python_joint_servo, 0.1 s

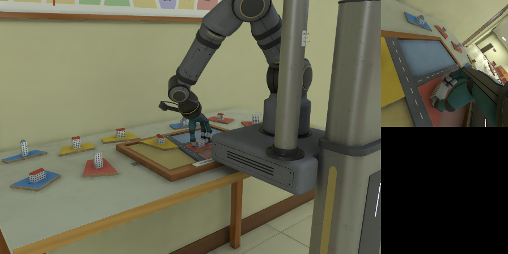R joints -100 37 -53 129 -1 50 126, 292 135 37, 0 0 -100, 21 -98 0, 35, tips 13 16 105, 18 64 106, 3 64 105. Torso joints 538. Base. Camera -526 796 378, 76 -59 -27, -61 -79 0
arm.servo_j([-1.748, 0.647, -0.928, 2.258, -0.012, 0.867, 2.195])
arm.gripper.move(0.035)
arm.move_thumb(0.013, 0.016, 0.105)
arm.move_index(0.018, 0.064, 0.106)
arm.move_middle(0.003, 0.064, 0.105)
torso.move(0.538)
base.move(0.000, 0.000, 0.000)

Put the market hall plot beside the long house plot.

arm.servo_j([-1.794, 0.586, -0.987, 2.267, -0.056, 0.915, 2.199])
arm.gripper.move(0.036)
arm.move_thumb(0.013, 0.017, 0.105)
arm.move_index(0.018, 0.063, 0.106)
arm.move_middle(0.003, 0.063, 0.105)
